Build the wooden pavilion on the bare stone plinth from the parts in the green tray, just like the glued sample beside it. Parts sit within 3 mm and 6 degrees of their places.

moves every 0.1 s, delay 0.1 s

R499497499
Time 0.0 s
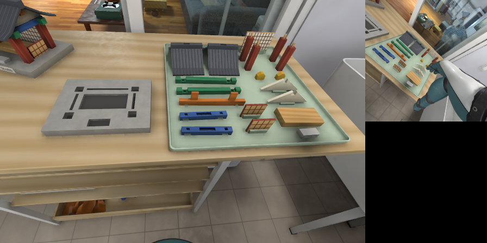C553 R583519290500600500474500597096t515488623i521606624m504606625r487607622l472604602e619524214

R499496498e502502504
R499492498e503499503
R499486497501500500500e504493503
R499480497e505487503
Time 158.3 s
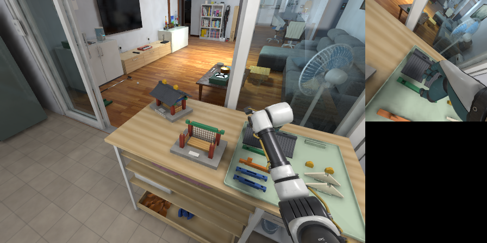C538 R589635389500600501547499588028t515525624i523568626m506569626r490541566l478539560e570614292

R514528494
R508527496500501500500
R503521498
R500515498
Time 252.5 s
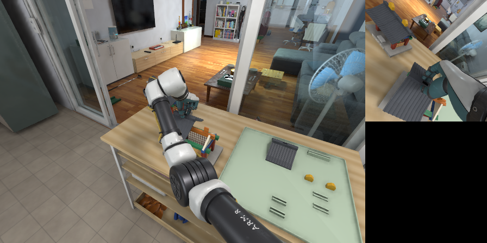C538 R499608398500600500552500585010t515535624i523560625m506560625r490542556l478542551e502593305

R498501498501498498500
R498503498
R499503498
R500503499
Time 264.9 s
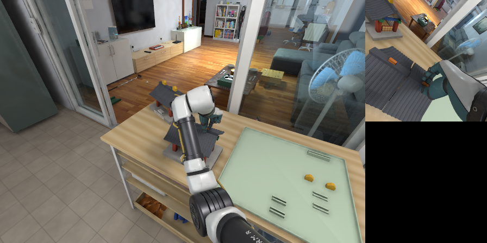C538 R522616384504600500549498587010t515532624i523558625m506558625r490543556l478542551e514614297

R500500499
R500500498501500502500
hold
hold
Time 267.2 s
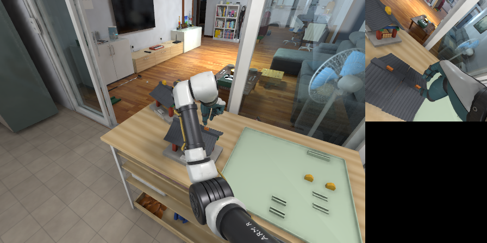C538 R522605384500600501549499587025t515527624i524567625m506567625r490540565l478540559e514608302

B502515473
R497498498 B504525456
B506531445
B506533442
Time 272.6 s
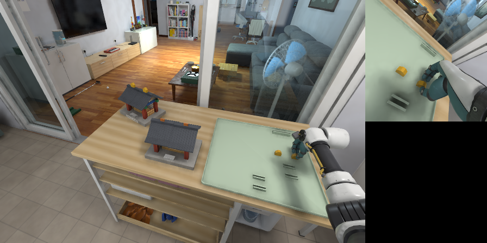C538 R631654381500600500526500596020t515530624i524565625m506565625r490540566l479540559e591602285

R499503498i500496500m500495500
Ri500495500
Rt500503500m500496500
Ri500495500m500495500
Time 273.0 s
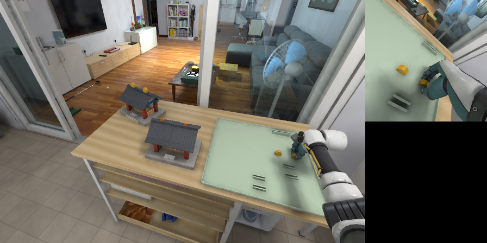C538 R631655381500600500526500596013t515532624i524561625m506561625r490540566l479540559e590603285

Rt500501500i500495500
Ri500499500m500500499
Rt500506499i499499499m500499499r500500499l500500499
Rt501511497i499498498m500498498r500500497l500500497
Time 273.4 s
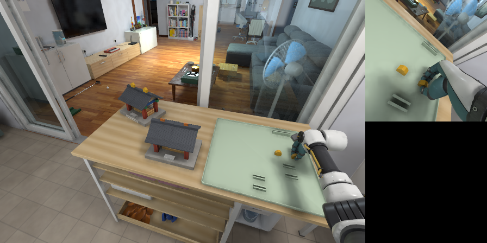C538 R631655381500600500526500596012t515532624i524559626m506559625r490540566l479540559e590603285

R499497498t501512496i499496498m500496498
R498491498i499494498m499494498r500500497
R496483498t501510497r500500497l501500498
R487474499l501501498
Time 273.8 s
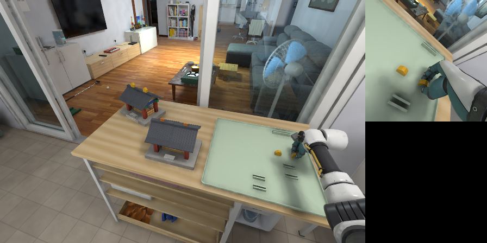C538 R630653381500600500526500596009t515534624i523559625m506559625r490540562l479540556e592602284

R475468500r500500497l501501498
R461471501m500495498r500500497l500500498
R451476502
R446480502500500500500r500501497l500500498
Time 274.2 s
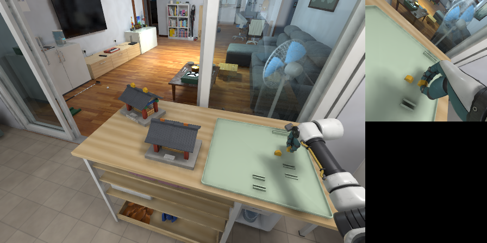C538 R618642382500600500526500596009t515534624i523559625m506558625r491540559l479540554e594603281

R446479503
R445480503
R445480503500501500500r499501499l500501499
R446480503
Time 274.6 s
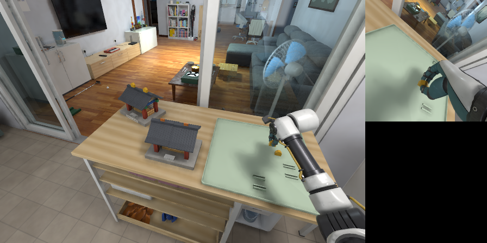C538 R595634384500600500527500596009t515534624i523559625m506558625r491541557l479540552e588609282

R447480503
R446480503r500502499l500501499
R446480503
R446480503
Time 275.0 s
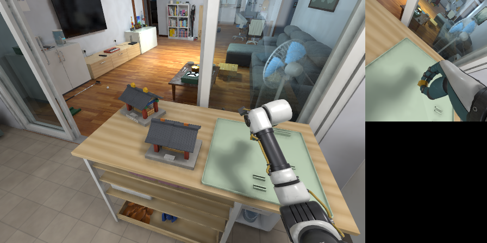C538 R570626386500600500528500596009t515534624i523559625m506558625r490543556l478542551e566616292

R446480502500501500500
R446480502
R447480502
R447480503
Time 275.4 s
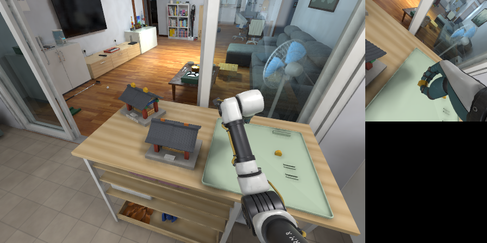C538 R550619387500600501529499596009t515534624i523559625m506558625r490543556l478542551e548617297

R447480503
R446480502
R446480502500501501500
R446480503
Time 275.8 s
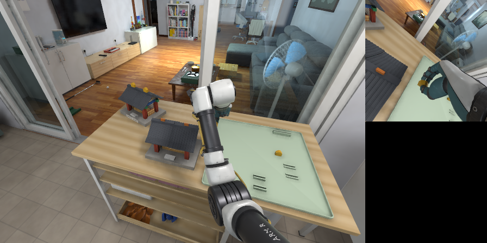C538 R525610389500600500529500596009t515534624i523559625m506558625r490543556l478542551e521610302

R447481503
R450486502
R456493501
R473503500
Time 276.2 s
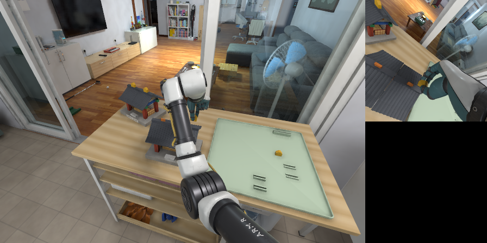C538 R506605390500600500529500596009t515534624i523559625m506558625r490543556l478542551e509603303

R490510500
R499509499
Rt500511497
hold
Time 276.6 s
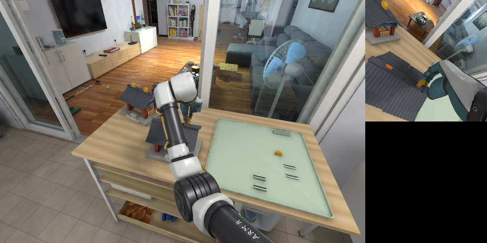C538 R501608390500600500529500596009t515534624i523559625m506558625r490543556l478542551e505603301

hold
hold
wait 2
R499498499500501499500
R498498498500503499500
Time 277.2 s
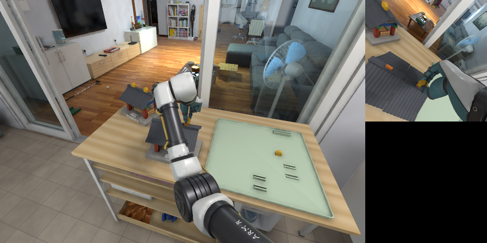C538 R501608390500600500530500596009t515534624i523558625m506558625r490543556l478542551e505603301

R497499498500503499500
R498501498
R499503499
R499504499
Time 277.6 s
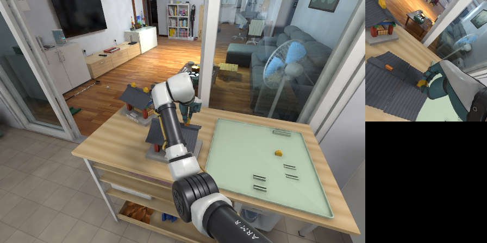C538 R501608390501600500532500595009t515534624i523558625m506558625r490543556l478542551e504603301

R500504499
R499504498
R499504498
R499504498
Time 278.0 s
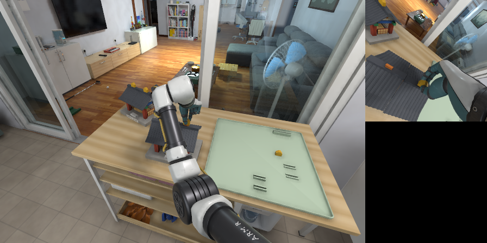C538 R501611390501600500532500595009t515534624i523558625m506558625r490543556l478542551e504604300

R499503499
hold
Ri500496499
hold
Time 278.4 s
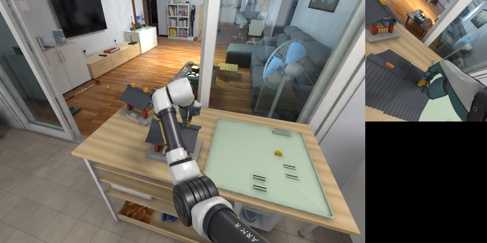C538 R501612391501600500532500595009t515534624i523558625m506558625r490543556l478542551e504605300

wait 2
Rt500506498i499497499m500497498
Rt500501500i500499500m500499500
Rt500498500i500502500m500502500
R500497498t500496500i500504500m500504500
